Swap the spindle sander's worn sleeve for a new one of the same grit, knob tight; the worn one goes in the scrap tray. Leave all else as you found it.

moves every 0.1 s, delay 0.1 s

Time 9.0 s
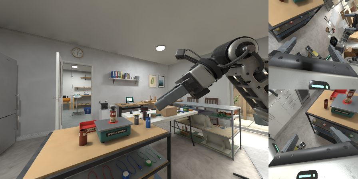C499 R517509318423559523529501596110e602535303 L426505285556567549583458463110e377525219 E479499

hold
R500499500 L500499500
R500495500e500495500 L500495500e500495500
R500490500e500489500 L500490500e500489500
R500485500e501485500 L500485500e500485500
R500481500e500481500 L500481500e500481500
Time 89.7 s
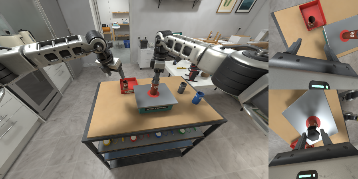C540 R531575360500600500502500400048e559525294 L473568361517590539592500460078e402527303 E511540

R500500500500447500500
R500500500500447500500
R500500500500447500500
R500500500500448500500
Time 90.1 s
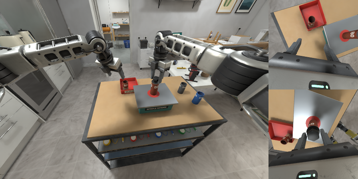C540 R531575360500600500574500432048e559525294 L473568361517590539592500460078e402527303 E511540

R500500500500448500500
R500500500501447500500
R500500500500447500500
R501500501500447500500
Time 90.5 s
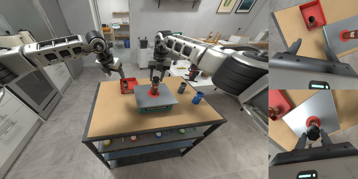C540 R531575360500600500600500506048e560525294 L473568361517590540592500460078e402527303 E511540

R500500500500447500500
R500500500500448500500
R500500500500448500500
R500500500500447500500
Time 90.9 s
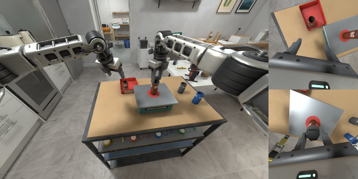C540 R531575360500600500565500576048e560525294 L473568361517590539592500460078e402527303 E511540

R500500500500447500500
R500500500500447500500
R500500500500447500500
R500500500499448500500
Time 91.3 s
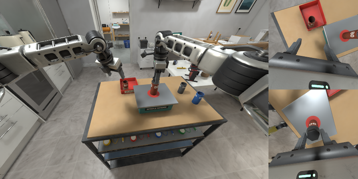C540 R531575360500600501490499599048e560525294 L473568361517590539592500460078e402527303 E511540

R500500500499448500500
R499500500500447500500
R500500500500447500500
R500500500500447500500
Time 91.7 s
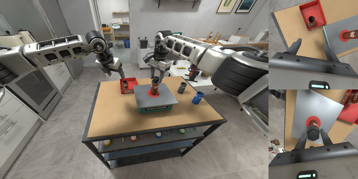C540 R531575360500600500421500562048e560525294 L473568361517590540592500460078e402527303 E511540

R500500500500447500500
R500500500500451500500
R500500500500470500500
R500501500500490500500
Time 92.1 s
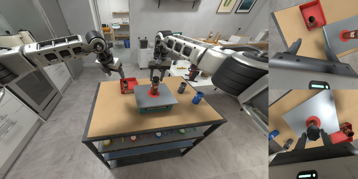C540 R531575360500600500400500500048e560525294 L473568361517590539592500460078e402527303 E511540

hold
R500500500500500500460
R500500500500500500460
R500499500500500500465
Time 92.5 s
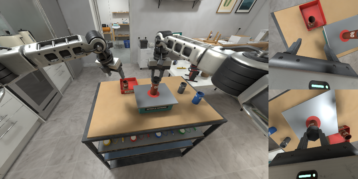C540 R531575360500600500400500499035e560526294 L473568361517590539592500460078e402527303 E511540

hold
R500499500500504500500
R500500500500522500500
R500500500500542500500
R500500500500551500500
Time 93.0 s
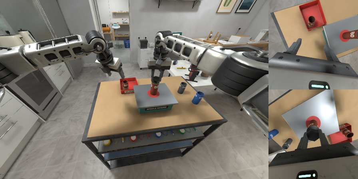C540 R531575360500600500402500522035e560526294 L473568361517590539592500460078e402527303 E511540

R500500500500553500500
R500500500500553500500
R500500500500553500500
R500500500500553500500
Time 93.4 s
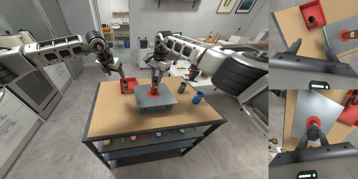C540 R531575360500600500448500586035e560525294 L473568361517590540592500460078e402527303 E511540

R500500500500553500500
R500500500500553500500
R500500500500553500500
R500500500500553500500
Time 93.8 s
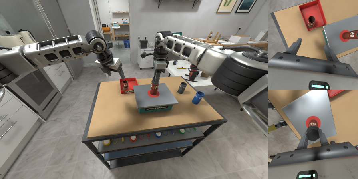C540 R531575360500600500526500597035e560525294 L473568361517590540592500460078e402527303 E511540

R500500500500552500500
R500500500500552500500
R500500500500553500500
R500500500500553500500
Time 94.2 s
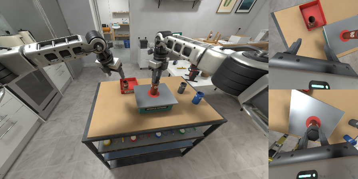C540 R531575360500600500587500549035e560525294 L473568361517590539592500460078e402527303 E511540

R500500500500553500500
R500500500500553500500
R500500500500553500500
R500500500500553500500
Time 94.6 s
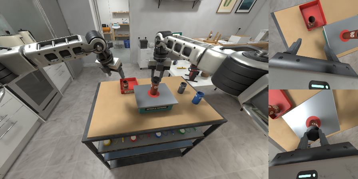C540 R531575360500600500592500461035e560525294 L473568361517590539592500460078e402527303 E511540

R500500500500553500500
R500500500500553500500
R501500500500553500500
R501500500500553500500
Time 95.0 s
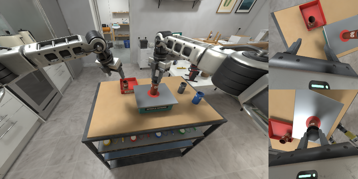C540 R531575360500600500545500410035e560525294 L473568361517590539592500460078e402527303 E511540

R501500500500553500500
R500500500500553500500
R500500500500549500500
R500500500500530500500
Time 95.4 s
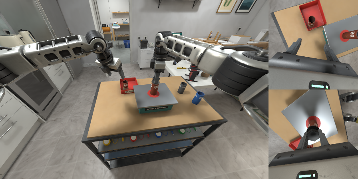C540 R531575360500600500467500406035e560525294 L473568361517590539592500460078e403527303 E511540

R501500500500511500500
hold
hold
R500500500500500500513
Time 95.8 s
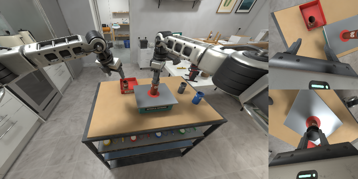C540 R531575360500600500450500413035e560525294 L473568361517590539592500460078e403527303 E511540

hold
hold
hold
R500500500500495500500
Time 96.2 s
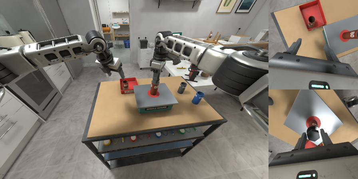C540 R531575360500600500450500413048e560525294 L473568361517590540592500460078e402527303 E511540

R500500500500476500500
R500500500500456500500
R500500500500447500500
R500500500500446500500
